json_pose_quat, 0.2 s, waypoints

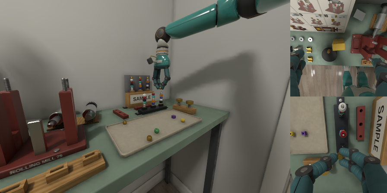R 533 -398 906, 0 1 -100, 100 1 0, 1, tips 0 -10 145, 12 9 146, -12 8 146. L 509 225 1079, 0 0 -100, 0 -100 0, 126, tips 0 75 145, 12 -74 147, -12 -74 147. Base. Head -34 10. Camera 170 -52 944, 81 -55 -18, -56 -83 0
{"right": {"position": [0.533, -0.398, 0.906], "rotation": [0.005, -0.702, -0.712, -0.003], "gripper": 0.001, "thumb": [0.000, -0.010, 0.145], "index": [0.012, 0.009, 0.146], "middle": [-0.012, 0.008, 0.146]}, "left": {"position": [0.509, 0.225, 1.079], "rotation": [0.000, 1.000, 0.000, 0.000], "gripper": 0.126, "thumb": [0.000, 0.075, 0.145], "index": [0.012, -0.074, 0.147], "middle": [-0.012, -0.074, 0.147]}, "base": [0.000, 0.000, 0.000], "head": [-0.599, 0.183]}

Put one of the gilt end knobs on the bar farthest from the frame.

{"right": {"position": [0.547, -0.420, 0.904], "rotation": [0.004, -0.702, -0.713, 0.001], "gripper": 0.000, "thumb": [0.000, -0.003, 0.142], "index": [0.012, 0.004, 0.144], "middle": [-0.012, 0.003, 0.143]}}
